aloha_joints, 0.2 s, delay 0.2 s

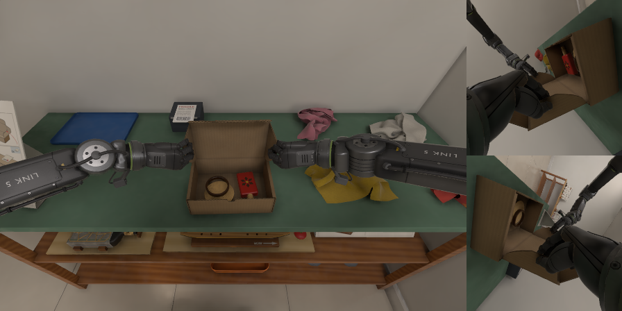R joints 96 61 -115 114 -7 12 12, 527 -110 158, 82 40 -41, -44 90 0, 0, tips 14 33 103, 20 42 104, 5 42 105, -8 34 48, -18 34 44. L joints 72 65 -86 116 -57 17 57, 524 122 158, 83 -37 -41, 41 91 1, 0, tips 13 -32 103, 18 -41 104, 5 -41 105, -11 -40 101, -23 -40 92. Torso joints 657. Base. Head 0 46. Camera 132 0 549, 70 0 -72, 0 -100 0
[1.249, 1.140, -1.494, 2.016, -1.003, 0.301, 0.991, 0.00, 0.013, -0.032, 0.103, 0.018, -0.041, 0.104, 0.005, -0.041, 0.105, -0.011, -0.040, 0.101, -0.023, -0.040, 0.092, 1.671, 1.067, -2.005, 1.984, -0.128, 0.212, 0.217, 0.00, 0.014, 0.033, 0.103, 0.020, 0.042, 0.104, 0.005, 0.042, 0.105, -0.008, 0.034, 0.048, -0.018, 0.034, 0.044, 0.657, 0.000, 0.000, 0.000, 0.000, 0.798]

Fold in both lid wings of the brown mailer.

[1.836, 1.009, -2.213, 2.108, -0.985, -0.114, 1.193, 0.00, 0.017, -0.061, 0.087, 0.016, -0.025, 0.095, 0.004, -0.032, 0.099, -0.009, -0.036, 0.100, -0.021, -0.038, 0.091, 1.688, 1.018, -2.026, 2.077, -0.096, -0.033, 0.256, 0.00, 0.016, 0.061, 0.087, 0.016, 0.029, 0.097, 0.004, 0.026, 0.094, -0.008, 0.035, 0.047, -0.018, 0.035, 0.043, 0.654, 0.000, 0.000, 0.000, -0.001, 0.798]
